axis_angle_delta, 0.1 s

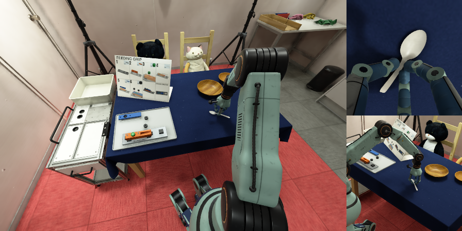R 384 -381 19, 0 0 -100, 64 -76 1, 6, tips 0 -17 147, 6 4 147, -7 4 147. Camera 47 173 678, 55 -31 -78, -48 -87 0

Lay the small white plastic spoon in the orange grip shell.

position: 0.0 0.0 0.9; gripper: 0.0; thumb: 0.0 0.1 -0.1; index: -0.3 -0.1 -0.1; middle: 0.2 -0.1 -0.1
